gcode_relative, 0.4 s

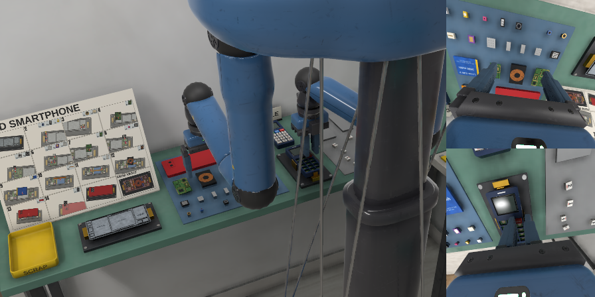R 356 -67 51, -3 0 -100, 0 -100 0, 19. L 373 239 82, 0 0 -100, 0 100 0, 94. Base. Camera -842 538 1006, 79 -23 -57, -34 -94 -9

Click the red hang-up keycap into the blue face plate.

T1 G91 G1 X-2.0 Y-8.3 Z-9.3 A0.3 B-1.0 C0.0 S19.5
